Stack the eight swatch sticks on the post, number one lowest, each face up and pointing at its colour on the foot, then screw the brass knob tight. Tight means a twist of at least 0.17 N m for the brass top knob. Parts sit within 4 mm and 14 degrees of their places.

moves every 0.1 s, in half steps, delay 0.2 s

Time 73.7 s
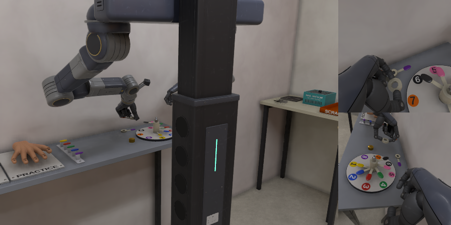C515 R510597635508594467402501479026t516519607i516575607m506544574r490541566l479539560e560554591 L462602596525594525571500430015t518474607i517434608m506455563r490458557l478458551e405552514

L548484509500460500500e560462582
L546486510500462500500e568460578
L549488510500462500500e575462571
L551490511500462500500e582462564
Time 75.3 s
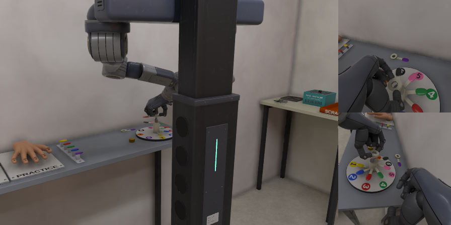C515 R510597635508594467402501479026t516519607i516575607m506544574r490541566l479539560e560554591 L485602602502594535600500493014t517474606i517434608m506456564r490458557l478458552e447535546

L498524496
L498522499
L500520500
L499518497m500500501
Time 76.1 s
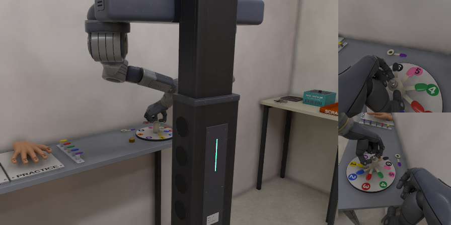C515 R510597635508594467402501479026t516519607i516575607m506544574r490541566l479539560e560554591 L485609602503594535599500489014t518474607i517434608m506456565r490458558l478459552e447539545

Li500504499
L499500497t500499500i500501500
Lt500501500i500499500
Lt500503500i500498500
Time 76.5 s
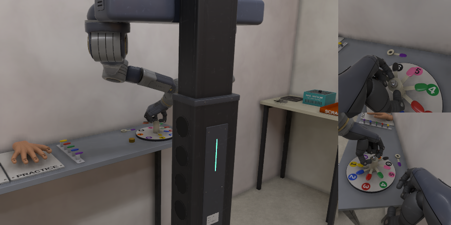C515 R510597635508594467402501479026t516519607i516575607m506544574r490541566l479539560e560554591 L485610602503594535599500489015t518474607i517434608m506456565r490458558l478459552e447539545

L498490499t500504500i500497500
L494480498t499505500i499496500
L477466501501496498500t499505500i499493499m500501504r500502503l500502502
L458462505503492499500m500500506r500501505l501502503
L439468511506486499500m500500506l500501505
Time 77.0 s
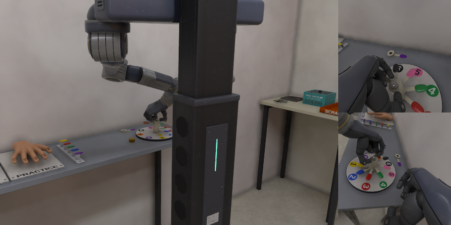C515 R510597635508594467402501479026t516519607i516575607m506544574r490541566l479539560e560554591 L484607602503594535599500489022t517479607i517429608m506456565r490458558l478459552e445537545

L423480513506480499500i500499500m500500505r500500504
L417492515504478501500r500500502l500500503
L417504515506478502500r500500502
L419514515507478500500m500500501r500500502l501500502
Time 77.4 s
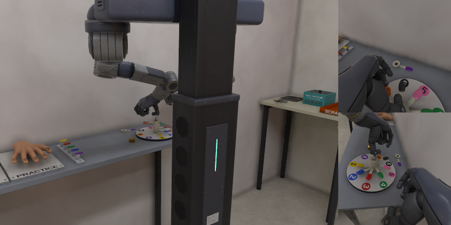C515 R510597635508594467402501479026t516519607i516575607m506544574r490541566l479539560e560554591 L470601605500593538600500501026t517482607i516425608m506456573r490459564l478461557e435534544

L423526513507478500500
L432540511506478502500r500501501
L441554508506478502500
L459562506506478502500
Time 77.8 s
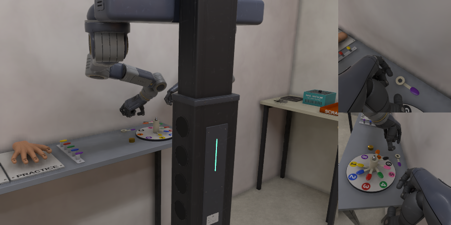C515 R510597635508594467402501479026t516519607i516575607m506544574r490541566l479539560e560554591 L452606609493591541598500518026t517482607i516425608m506456574r490459566l479461559e431537541

L476564503506480502500
L491550499506484502500
L497530498503488502500
L499514497502494501500
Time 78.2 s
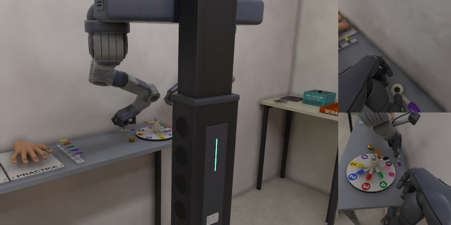C515 R510597635508594467402501479026t516519607i516575607m506544574r490541566l479539560e560554591 L444620611484589544594500534026t517482607i516425608m506456574r490460566l479461560e438543541

hold
hold
hold
L499506497t500495500i500505500
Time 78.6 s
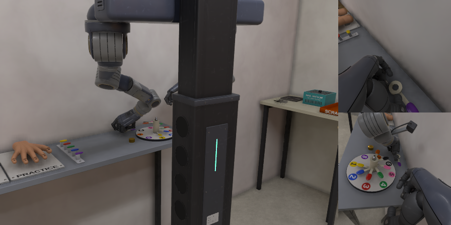C515 R510597635508594467402501479026t516519607i516575607m506544574r490541566l479539560e560554591 L444622611482588544593500537026t517482607i516425608m506456574r490460566l479461560e441545541

L498514496
L499514494i501505500
L499510497i501505500
Li501505500
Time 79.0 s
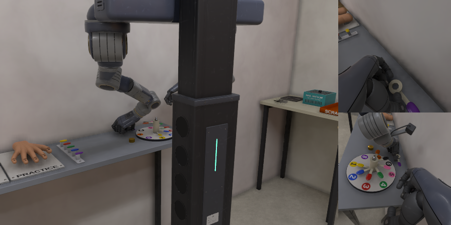C515 R510597635508594467402501479026t516519607i516575607m506544574r490541566l479539560e560554591 L443625611482588544593500537019t517477607i517430608m506456574r490460566l479461560e442546541

Lt500498500i500505500
Lt500497500i500505500
Lt500500499i500501499
Lt500497498i501503498m500500499r500500499l500500499
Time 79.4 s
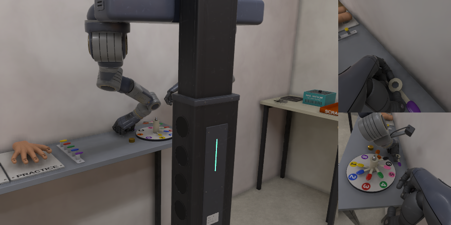C515 R510597635508594467402501479026t516519607i516575607m506544574r490541566l479539560e560554591 L444625611483588544593500537015t517476607i517435608m506456574r490460566l479461560e443546541

Lt500494498i501506497m500500497r500500497l500500497
L499494497t500497499i501503499l501500497
L499486497t499499500i500503499m500500497r500500497
L499476497500508500500m500500497r500500497l501499498
L499470497500518500500m500500497l500500498
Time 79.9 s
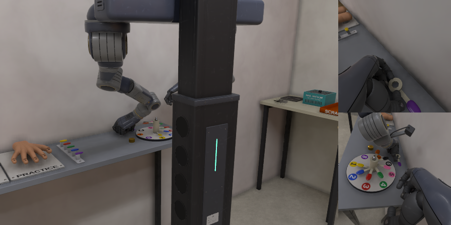C515 R510597635508594467402501479026t516519607i516575607m506544574r490541566l479539560e560554591 L444625611482588544593500537014t517475606i518434608m506456571r490460563l479461557e442545541

L499468497500528500500t500499499m500500497r500500497l500500498e446474497
L502468494500534500500m500500497r500499498l500500498
L503468492500538500500
L505468493501540498500
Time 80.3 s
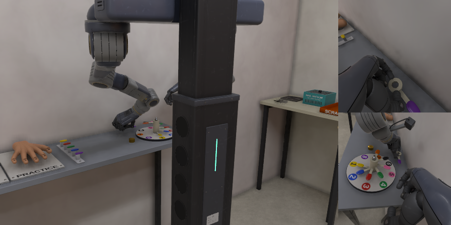C515 R510597635508594467402501479026t516519607i516575607m506544574r490541566l479539560e560554591 L444619611489588546598500522015t517475606i517434608m506456568r490460560l479460555e430540540

L506470492500538500500m500499499r500499499l500499499
L507470493500538500500
L510470492500540500500
L510470492500540500500
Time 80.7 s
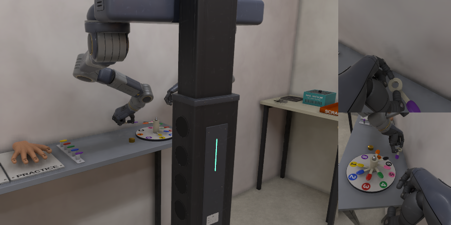C515 R510597635508594467402501479026t516519607i516575607m506544574r490541566l479539560e560554591 L446612610503588547600500493015t517475606i517434608m506456566r490459559l478460553e418534536

L513472492500538500500
L514474490500538500500
L516474491501538498500
L517476493501538498500
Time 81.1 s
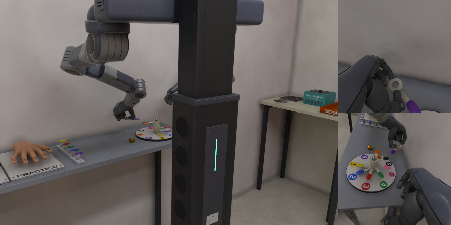C515 R510597635508594467402501479026t516519607i516575607m506544574r490541566l479539560e560554591 L449606608517588544593500464015t517475606i517434608m506455565r490459559l478459553e410528533

L518478491500540500500
L521480490500540500500
L523480491500538500500
L524482490500538500500e478486480
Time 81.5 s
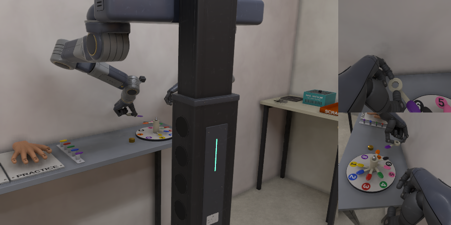C515 R510597635508594467402501479026t516519607i516575607m506544574r490541566l479539560e560554591 L454601606530588536576500435015t517475606i517434608m506455565r490459559l478459553e403521529

L524484490501540498500e481486482
L526484491501540498500e486476488
L525486493500538500500e493472495
L526486494500538500500
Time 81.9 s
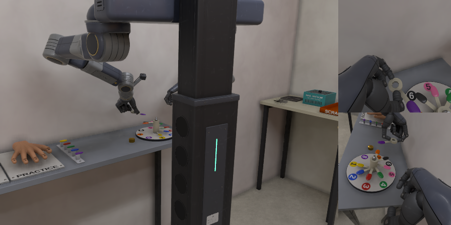C515 R510597635508594467402501479026t516519607i516575607m506544574r490541566l479539560e560554591 L459598605539588527557500418015t517475606i517434608m506455565r490459559l478459553e400517526

L527490492500538500500
Re495498504 L527490492500538500500e504476505
L529494493498540499500e509472508
L531496494499540497500e526452523
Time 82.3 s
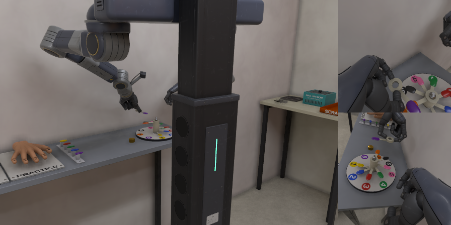C515 R510597635508594467402501479026t516519607i516575607m506544574r490541566l479539560e560554591 L466595603545589513527500404015t517475606i517434608m506455565r490459559l478459553e400510526

L531494494501538498500
L532496496500538500500
L533496498500540500500
L533498498503540499500r500499499e572460540
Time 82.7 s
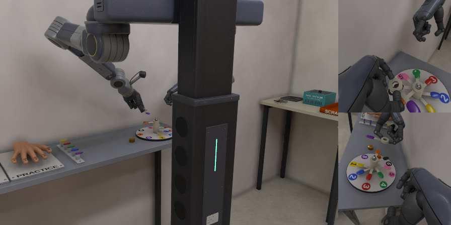C515 R510597635508594467402501479026t516519607i516575607m506544574r490541566l479539560e560554591 L473595601547588498498499400015t517475606i517434607m506455565r490459559l478459553e409498533

L533500498503538499500e539498524
R498498496 L529508496500538500500e525518520
L527514499497538501500e524532521
L528516502500538500500e527534521
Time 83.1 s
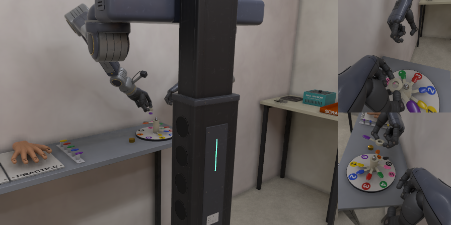C515 R510597635508594467402501479026t516519607i516575607m506544574r490541566l479539560e560554591 L480595601545588486468501405015t517475606i517434607m506455565r490458558l478459553e421494540

L523518501500538500500e527542521
L518520502500538500500e525548517
L509518501500530500500
L503514499500522500500
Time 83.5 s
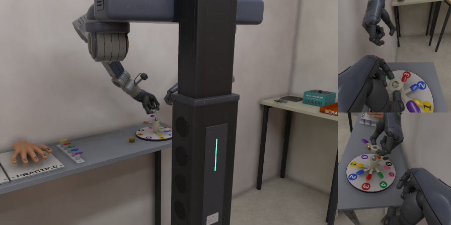C515 R510597635508594467402501479026t516519607i516575607m506544574r490541566l479539560e560554591 L484599602539588474445500416015t517475606i517434607m506455565r490458558l478459553e426503544

L499506497
L499502497501504498500
hold
L499498497
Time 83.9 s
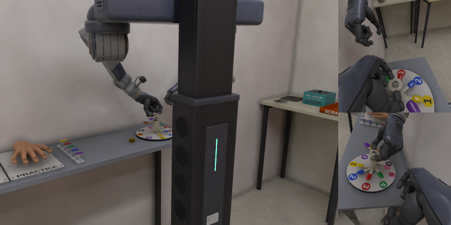C515 R510596635508594467402501479026t516519607i516575607m506544574r490541566l479539560e560554591 L485602602535588469434500425015t517475606i517434607m506455565r490458558l478459553e428507545

hold
L500500500
L502504501500498500500
L500508500
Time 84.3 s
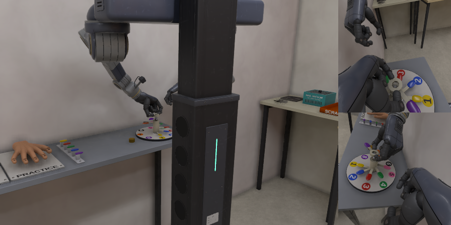C515 R510597635508594467402501479026t516519607i516575607m506544574r490541566l479539560e560554591 L485602602536588469434500425015t517475606i517434607m506455565r490458558l478459553e428507545

L499510497
L499514497
L499516497
L499514497
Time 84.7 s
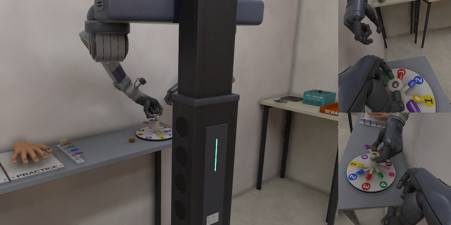C515 R510597635508594467402501479026t516519607i516575607m506544574r490541566l479539560e560554591 L485605602536588469435500424015t517475606i517434607m506455565r490458558l478459553e429510546

L499510497
hold
L499500497
hold
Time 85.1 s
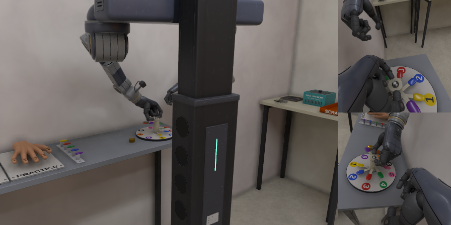C515 R510597635508594467402501479026t516519607i516575607m506544574r490541566l479539560e560554591 L485607602536588469435500424015t517475606i517434607m506455565r490458558l478459553e429512546

hold
Rt500500501i500501502m500500501
Rt501496508i500507511m499501512
Rt501486516i502518517m498512533
Rt501475516i504526514m499541547
Rt500474509i506521506m501554539
Rt498484501i506510500m502550518
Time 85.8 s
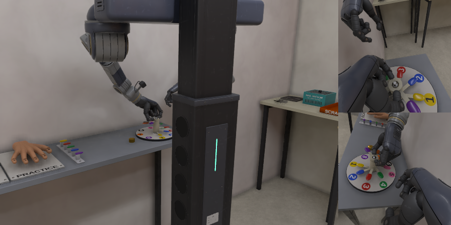C515 R510597635508594467402501479043t518510619i517589622m505548597r490541566l479539560e560554591 L485607602536588469435500424015t517475606i517434607m506455565r490458558l478459553e429512546

Rt498492498i504503499m502528502
Rm500512499
hold
Rt499510501i500494500m500490500 L499500497i501502500
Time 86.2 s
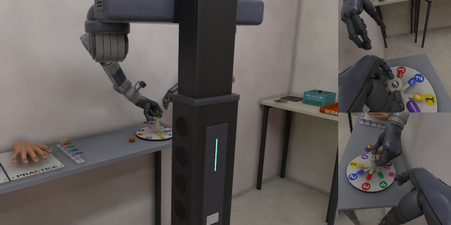C515 R510597635508594467402501479096t516489623i523602626m506604625r490541566l479539560e560554591 L485607602536588469435500424015t517475606i517434607m506455565r490458558l478459553e429512546

Rt500512501i500491500m500488500 Lt501500500i500501500
Rt500513501i500491500m500489500 L499500497t500502500i500498500
Rt500512500i500491499m500488500 Lt499503500i499497499
R498492496502498501500t500513500i500490500m500488500 L499494497t499504500i499496500
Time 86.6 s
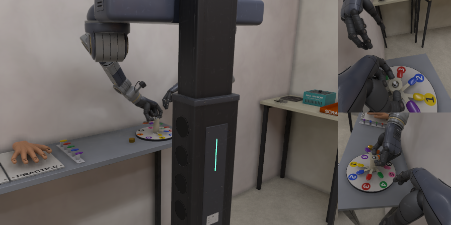C515 R510597635508594467402501479080t515499624i523593626m506595625r490541566l479539560e560554591 L485607602536588469435500424016t518475606i517434608m506455565r490458558l478459553e429512546

R496482492502496501500t500513500i500489500m500488500 L498486496t499506500i499493500m500501502r500500502l500500502
R486472481504492501500t500512500i500488500m500488500 L490472490502498501500t499504500m500501505l501502503
R470468462506490502500t500505500i500493500m500497500 L475456480t500502500m500501507r500503504l501502503
R456472443508488503500t500503500i500499500m500498500l500500499 L458450469502494501500m500500506r500502504l501501503
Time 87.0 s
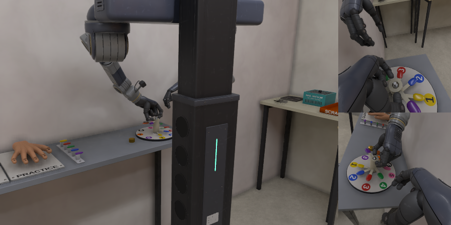C515 R509594635508594468403500477055t515512624i523582626m506582625r490541566l479539560e560554591 L485606602536588469435500424024t516481606i517428608m506456566r490458559l478459554e428509545

R447482432509486504500i500497500m500496500l501500500e498524479 L442454460502492504500r500502504l500501502
R442492429508486503500t500503500i500496500e495524479 L432462453502490504500m500500502l500500502
R441500428508486503500t500502500i500497500m500498500 L428470450504490505500r500500502l500500502
R441506428508486503500t500509499i500495499m500497499r500500498l500501498 L427476447504490505500r500500502
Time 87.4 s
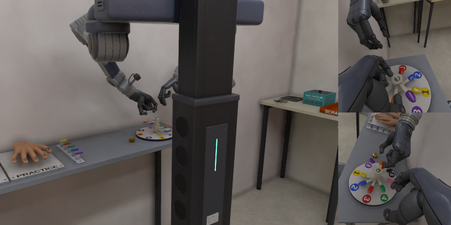C515 R499589623509596475406500467045t515517624i523577626m506576626r490541566l479539559e560560586 L475596596535589472439500421026t516481606i516426608m506456573r490460563l479461557e417496538

R442508429509486504500t500501500i500498500m500498500r500499500l499500500 L426480449502488504500
R442512429508486506500t500506499i500496499m500496499r500500499l500500499 L427484447502488504500l500500501
R442516429508486506500t500498500i500501500m500501500r500500501l500500501 L427488447502490504500r500499501
R444518430508486506500t500498500e481516485 L426492449502490504500
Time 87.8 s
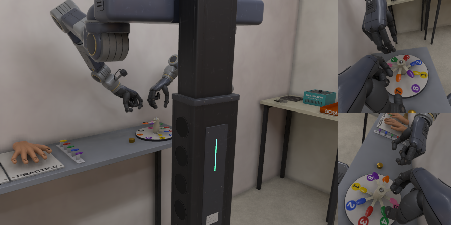C515 R486591608509598483410501457036t515522624i523572625m506573625r490540565l479539559e556566581 L458591585535591478446500416026t517481606i516426608m506457574r490460566l479461559e405487526

R444522433507486505500 L424498448502490504500
R444526433507486505500 L429508451501490506500
R446528434508486506500 L439520458501490506500
R449536436508486506500 L457526468502490504500
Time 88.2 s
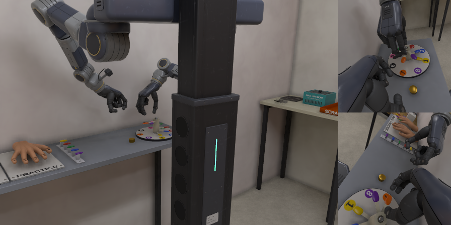C515 R472597592507599490416500446038t515520624i523573625m506574625r490540566l479539559e551570577 L440591573533593483454500411026t517481606i516426608m506457574r490460566l479461560e396484513

R453544438508486506500 L479526481502494504500
R460550446507486507500 L493518493501496503500e498510503
R470556460507486507500
R481550475505488506500
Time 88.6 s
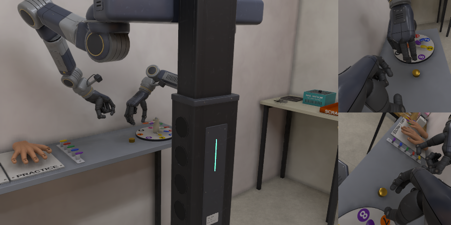C515 R461606579504600496422501438038t515520624i523573625m506574625r490540566l479539559e546574573 L434596569532594486459500409026t517481606i516426608m506457574r490460566l479461560e392487509

R492538487504492505500
R499522494502496504500 L501500498
hold
hold
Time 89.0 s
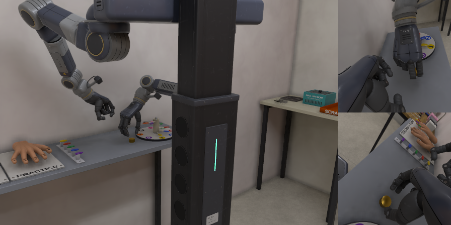C515 R458615576500600500426500432038t515520624i523573625m506574625r490540566l479539559e545576570 L434596569531594486459500409026t517481606i516426608m506457574r490460566l479461560e393487509

R501500498
R501500498
hold
hold
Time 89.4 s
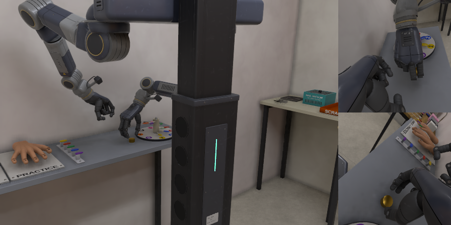C515 R458615576500600500426500433038t515520624i523573625m506574625r490540566l479539559e546576569 L434596569531594486459500409026t517481606i516426608m506457574r490460566l479461560e393487509

R502498501
hold
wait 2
R503510499t500504500i500496500m500496500 Lt499507506i499491507
R503522499 Lt499511513i499488516
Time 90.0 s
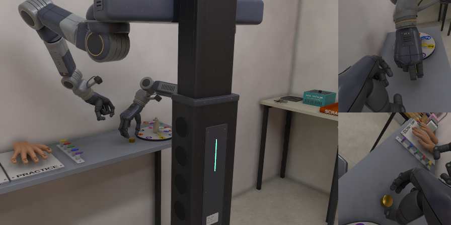C515 R458615576500600500426500433038t515520624i523573625m506574625r490540566l479539559e546576570 L434596569531594486459500409026t517481606i516426608m506457574r490460566l479461560e393487509

R504526498t500504500i500496500m500496500 Lt499513515
R501520498t500504500i500496500m500496500 Lt499509511
R501510498i500496500m500496500 Li500497502
Rt500503500i500496500m500496500
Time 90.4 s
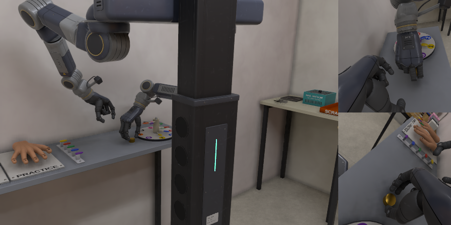C515 R458620576500600500426500433029t515525624i523568625m506569625r490540566l479539559e546577568 L434596569531594486459500409045t515495622i515413623m506457574r490460566l479461560e393487509

Rt500498500i500496500m500496500
Ri500496500m500496500
Ri500501500m500495500
Rm500495500
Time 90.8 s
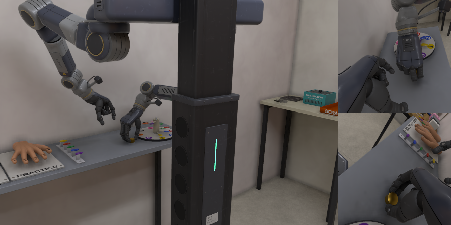C515 R458620576500600500426500433025t515524624i523564625m506564625r490540566l479539559e546577568 L434596569531594486459500409047t515496624i515411624m506457574r490460566l479461560e393487509

Rt500501500i500499500m501500500
Rt500507499i500496499m500499499l500500499
R502492501t500510498i500494499m500498498r500500497l500500497e502494511
R502480501500498500500t500508498l501500497 L501498498
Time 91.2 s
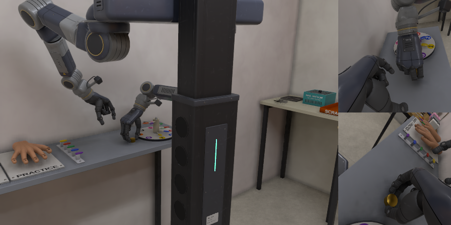C515 R458620576500600500426500433026t515523624i523565625m507563625r490540566l479539559e546577568 L434596569531594486459500409047t515496624i515411624m506457574r490460566l479461560e393487509

R507458505502492501500t501508498i499496499m500496498 L502490501
R513440509500486500500t501509498i499495498m500495498r500500497l501501498 L505482506499498497500
R527428524500478500500t501511498i499494498m500494498l500500498 L514478515497496493500
R540424537500472500500t501513497i499493498m499493497r500500497l500500498 L521480522496494492500
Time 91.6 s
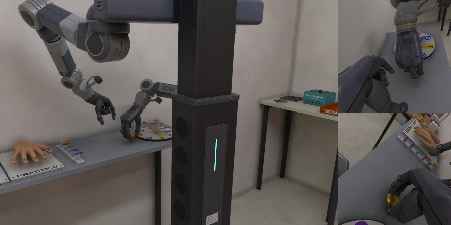C515 R459614577500600500429500430022t515526624i524563625m506563625r490540563l479539556e546574572 L434595569532594486459500409047t515496624i515411624m506457574r490460566l479461560e393486509

R551432550500468500500t501515496r500500497l500500498 L527488528496494492500
R559444555500466500500t501516496i499493498m499493497l500501498 L531496533497494491500
R565456561500464500500i499492498m500492498r499501497l500501498 L532500534497492491500
R566468563498464499500l500501498e518448549 L532504534497492491500
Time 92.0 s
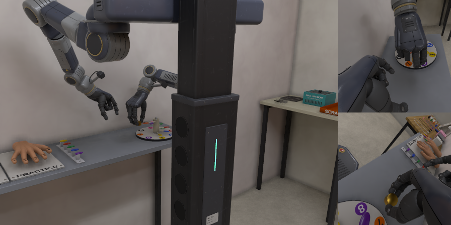C515 R470598587499600500449500414021t515526624i524562625m506562624r491540559l479540553e547567581 L439592576539591485464500407047t515496624i515411624m506457574r490460566l479461560e396486514

R560484558498466499500e525440551 L531508533498494492500
R551502550501470498500e523442545 L529510532498494492500
R533514530501476498500m500492496r500501499l500501499e511460530 L529510532497492491500
R518518512501482498500e499478516 L529512532497492491500
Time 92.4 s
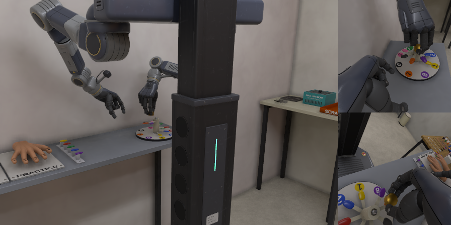C515 R482594599499600500470500405021t515526624i524562625m506562625r490541557l478541552e552556591 L445593583545588484468500405047t515496624i515411624m506457574r490460566l479461560e399491520

R506512502500490500500e495490507 L527514531498494492500
L527516531500494490500
L527518531500492490500
L528520529498492492500
